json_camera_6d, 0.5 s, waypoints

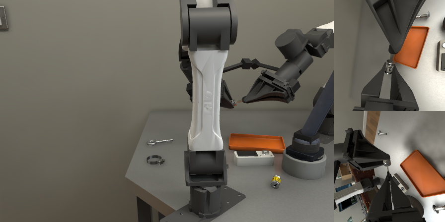R 236 -35 894, -68 74 -1, 52 49 70, 4. L 191 -24 916, 48 61 63, -11 76 -65, 18. Camera 392, -3 -95 -31
{"right": {"position": [0.236, -0.035, 0.894], "rotation": [-0.518, -0.465, 0.718, 0.522, 0.493, 0.696], "gripper": 0.004}, "left": {"position": [0.191, -0.024, 0.916], "rotation": [0.869, -0.247, -0.429, -0.105, 0.755, -0.647], "gripper": 0.018}}

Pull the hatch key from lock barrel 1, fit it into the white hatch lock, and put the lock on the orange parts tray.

{"right": {"position": [0.249, -0.040, 0.882], "rotation": [-0.527, -0.462, 0.713, 0.509, 0.500, 0.700], "gripper": 0.000}, "left": {"position": [0.192, -0.025, 0.916], "rotation": [0.868, -0.247, -0.431, -0.105, 0.757, -0.645], "gripper": 0.008}}
